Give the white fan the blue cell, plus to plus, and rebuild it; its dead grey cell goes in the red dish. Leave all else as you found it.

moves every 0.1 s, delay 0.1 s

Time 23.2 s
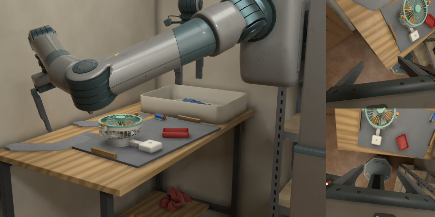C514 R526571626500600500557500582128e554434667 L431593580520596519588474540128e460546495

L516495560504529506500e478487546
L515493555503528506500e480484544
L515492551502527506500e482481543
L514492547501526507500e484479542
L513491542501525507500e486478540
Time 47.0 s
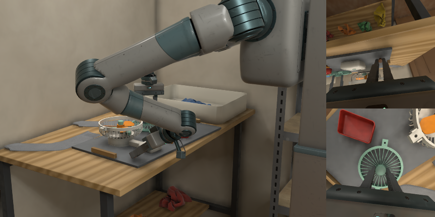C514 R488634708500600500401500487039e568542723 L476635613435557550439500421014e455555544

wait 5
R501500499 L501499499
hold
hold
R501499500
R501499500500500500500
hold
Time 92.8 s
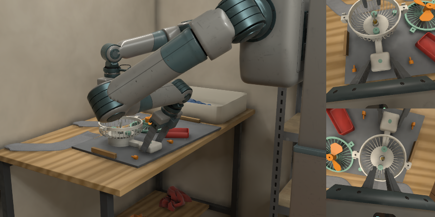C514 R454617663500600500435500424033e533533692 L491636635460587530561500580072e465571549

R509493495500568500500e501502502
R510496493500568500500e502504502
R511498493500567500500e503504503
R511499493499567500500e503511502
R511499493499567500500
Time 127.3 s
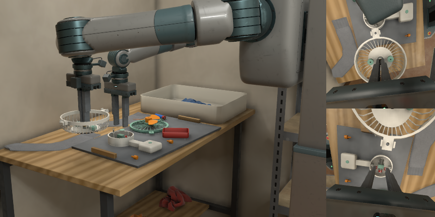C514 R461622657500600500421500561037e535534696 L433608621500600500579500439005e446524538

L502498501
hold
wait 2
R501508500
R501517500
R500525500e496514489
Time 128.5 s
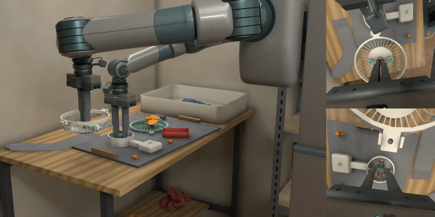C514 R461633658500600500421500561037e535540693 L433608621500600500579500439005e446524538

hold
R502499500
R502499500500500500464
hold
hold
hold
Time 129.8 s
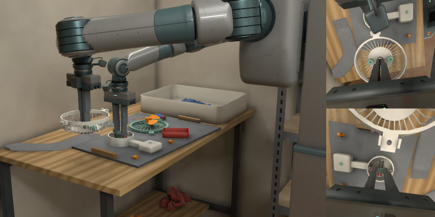C514 R461629658500600500420500561025e535538694 L433608621500600500579500439005e446524538

R513475515
R522483528e518487528
R530493537500500500500
R529509536
R523523527
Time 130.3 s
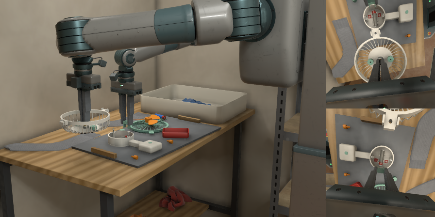C514 R468623667500600500421500561025e541533703 L433608621500600500579500439005e446524538

R514529515
R507526506
R503521502
R501515500
R501509500
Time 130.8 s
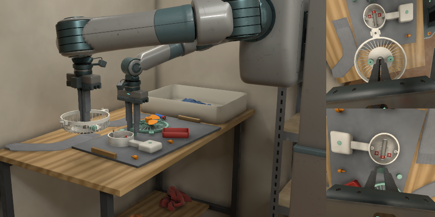C514 R473634672500600500421500561025e546540707 L433608621500600500579500439005e446524538

R502504500
hold
hold
hold
R501499500500500500512
hold
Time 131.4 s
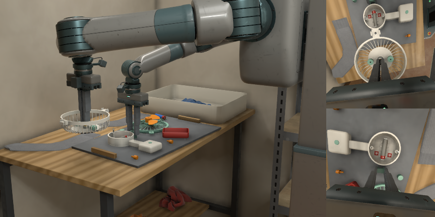C514 R473635672500600500421500561025e546541707 L433608621500600500579500439005e446524538

hold
hold
R501497500
R501491500
R501482499
R497471494e494483500
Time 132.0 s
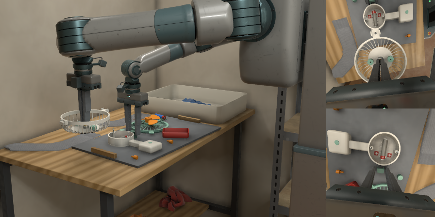C514 R473635672500600500421500561037e546540707 L433608621500600500579500439005e446524538

R492466487500500500495
R482472475
R476484466500500500493
R475496464
R479504470
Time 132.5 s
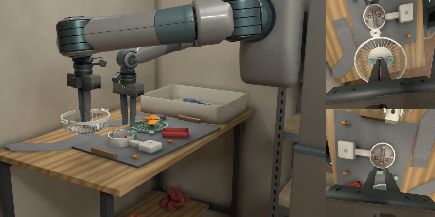C514 R467624666500600500421500561030e541534703 L433607621500600500579500439005e446524538

R487510481
R495512491
R500509498
hold
hold
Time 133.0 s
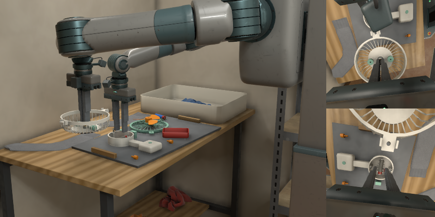C514 R461628657500600500421500561030e535538694 L433608621500600500579500439005e446524538

R501499500
hold
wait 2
R501505500
R501510500
R501515500e497508492
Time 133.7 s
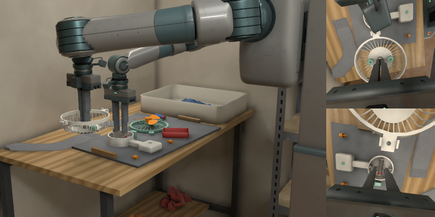C514 R461630657500600500421500561030e535539694 L433608621500600500579500439005e446524538

R501516500
R502516499
R502514499
R502509499
hold
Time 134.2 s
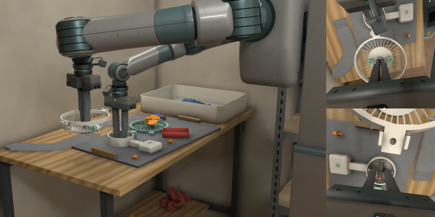C514 R461636657500600500421500561030e535542692 L433608621500600500579500439005e446524538

hold
hold
R501499501500500500470
hold
hold
hold
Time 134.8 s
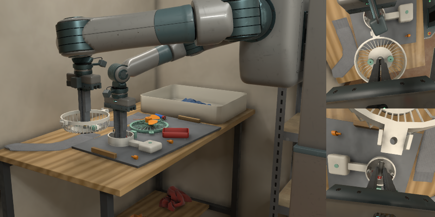C514 R461637657500600500421500561017e535542691 L433608621500600500579500439005e446524538

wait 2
R502492500
R502484500
R501474500
R503468500500501500500
R510466503500504500500
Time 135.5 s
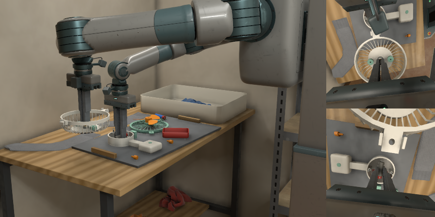C514 R461631657500600500421500561017e535539694 L433608621500600500579500439005e446524538

R520468507500509500500e512481523
R536478514500517500500e523487534
R551488519500525500500e532492541
R560495523499529499500e541499545
R563497525499531499500e544500544
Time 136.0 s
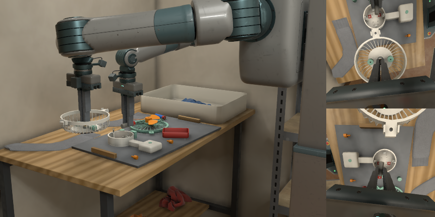C514 R471622661499600501432499573017e542533704 L433608621500600500579500439005e446524538

R564498524499532499500e546501541
R564498524500532499500
R564498524500532499500
R564498524500531499500
R559501522499529499500
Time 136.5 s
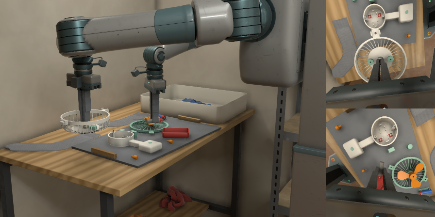C514 R500621672499600500477499597017e567533725 L433608621500600500579500439005e446524538

R551504519499525499500
R536511513500517499500
R520514507500509500500
R508512502
R502506500500501500500
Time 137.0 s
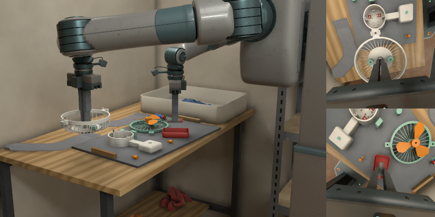C514 R516624679500600500504500600017e580536731 L433607621500600500579500439005e446524538

hold
hold
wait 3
R500499499
hold
hold
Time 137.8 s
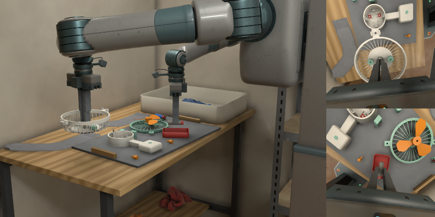C514 R516626679500600500505500600017e580537731 L433608621500600500579500439005e446524538

hold
R501508499e496503497
R501517498500499500500e496507496
R501523498
R502523499
R502520500
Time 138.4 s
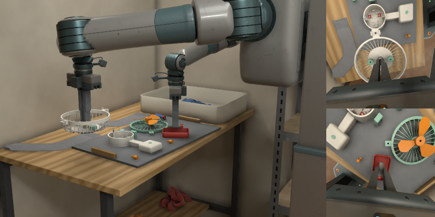C514 R516630678500600500505500600017e579539730 L433607621500600500579500439005e447524538

R501515500
R501509500
hold
hold
hold
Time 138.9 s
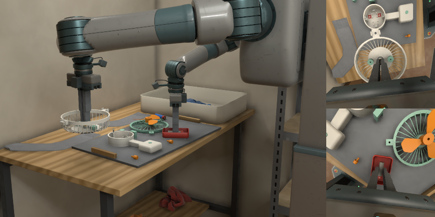C514 R516637678500600500504500600017e580543729 L433608621500600500579500439005e446524538

R501499499500500500511
hold
hold
hold
R501497500
R501489500
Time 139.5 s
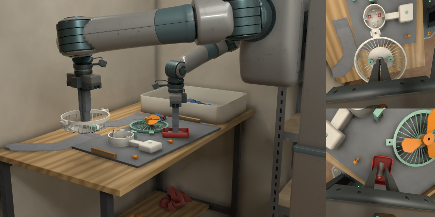C514 R516637678500600500504500600028e579543729 L433608621500600500579500439005e446524538

R501478501
R500465504500505500500
R499458510500511500500
R494465527500517500500
R489478544500519500500e512484509
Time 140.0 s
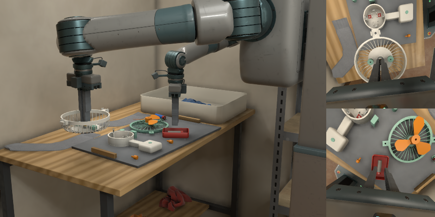C514 R515624682500600500514500599028e582536732 L433607621500600500579500439005e446524538

R486490558500521500500e513488508
R484494563500521500503
R484496564500521500500
R484496564501521500500
R484496563501521500500
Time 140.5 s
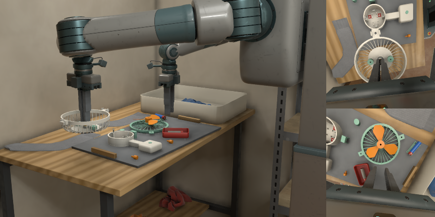C514 R509621708500600499544500590031e587532735 L433608622500600500579500439005e447524538

R485496564501521501500
R485497563501521501500e492498498
R485498563501520501500e489497497
R486501557501518500500
R488507548501516500500
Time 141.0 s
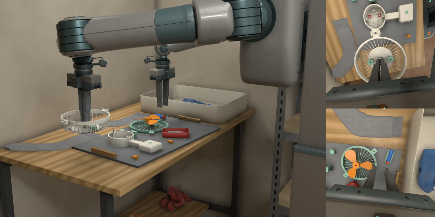C514 R502620735500600499569500573031e585531734 L433608621500600499579500439005e446524538

R492513530
R497516514501505501500
R500513503
hold
hold
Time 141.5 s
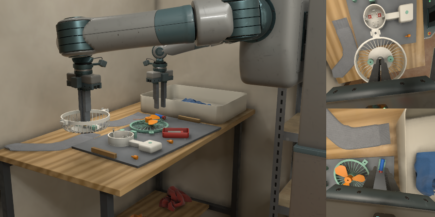C514 R500626743500600500575500566031e582534733 L433607622500600500579500439005e446524538

hold
hold
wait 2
R502507501500501500500
R503516502500502500500
R503522502500503500500
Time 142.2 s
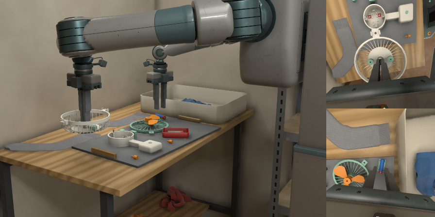C514 R500628743500600500576500565031e582536732 L433607621500600500579500439005e446524538

R502522501
R502520501
R502517500
R501511499
hold
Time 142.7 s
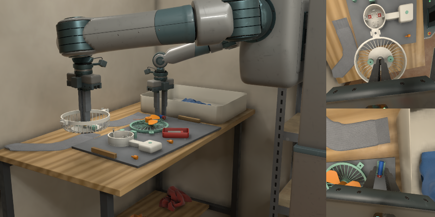C514 R501636744500600500577500564031e581540731 L433608622500600500579500439005e446524538

hold
hold
R501499499500500500470
hold
hold
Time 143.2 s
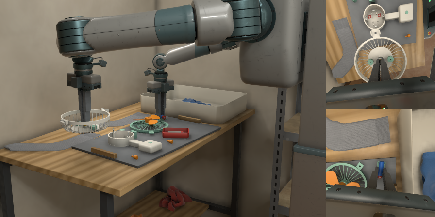C514 R501637744500600500577500564017e581541730 L433607621500600500579500439005e446524538

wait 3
R501490499
R501480499500499500500
R500467499500493500500e500483504
R499459497500487500500e500477505
R493458484500477500500
